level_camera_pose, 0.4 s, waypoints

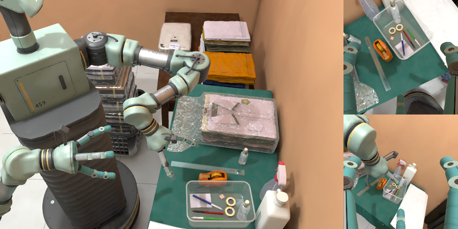R -181 714 493, 97 10 21, 19 16 -97, 142, tips 0 -82 147, 71 41 147, -71 41 147. L 19 879 578, 56 79 -25, -20 -17 -97, 142, tips 0 82 147, 71 -41 147, -71 -41 147. Camera 1101, 0 74 67, 100 0 0
R455679373597510521519516403142t500500500i500500500m500500500 L505720395556579475480483403142t500500500i500500500m500500500

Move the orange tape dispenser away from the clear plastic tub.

R455678373597510521519515403142 L516722405574566487460527412142
